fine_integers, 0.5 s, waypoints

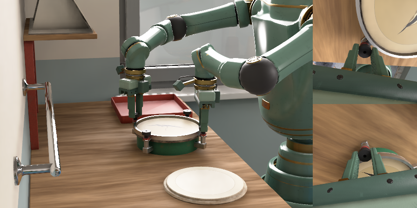R 577 -92 85, 0 0 -100, -78 -63 0, 25. L 400 86 85, 1 0 -100, -16 -99 0, 26. Base. Camera 877 1514 583, -22 -94 -28, -97 22 0
57744,-9212,8463,28346,-13518,88,2526,40028,8630,8511,31298,-2596,155,2614,0,0,0

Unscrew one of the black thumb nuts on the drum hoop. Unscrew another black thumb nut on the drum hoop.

57728,-9212,8477,31061,4545,65,2015,40001,8597,8477,27401,15207,124,2034,20,2,4
